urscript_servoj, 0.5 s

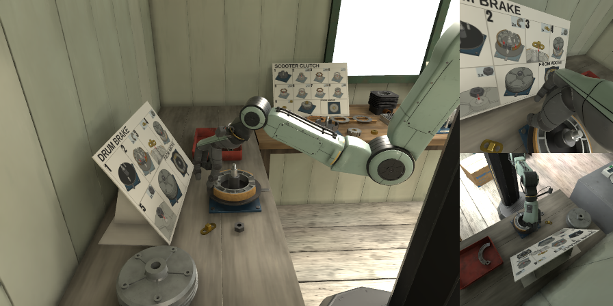R joints 33 11 100 -7 -73 39, 585 -312 102, 27 15 -95, 41 -91 -3, 20, tips 19 29 149, 20 84 150, 8 52 89, -13 48 79. Torso joints 684. Camera 729 441 575, -25 -85 -45, -96 29 0
servoj([0.5698, 0.1964, 1.7532, -0.1179, -1.2787, 0.6765])
rq_move(211)
set_thumb([0.019, 0.029, 0.149])
set_index([0.020, 0.084, 0.150])
set_middle([0.008, 0.052, 0.089])
set_ring([-0.013, 0.048, 0.079])
set_torso([0.684])

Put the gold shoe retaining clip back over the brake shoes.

servoj([0.2755, 0.2193, 1.6983, -0.4061, -1.4164, 0.7092])
rq_move(212)
set_thumb([0.019, 0.029, 0.148])
set_middle([0.007, 0.053, 0.089])
set_ring([-0.013, 0.049, 0.080])
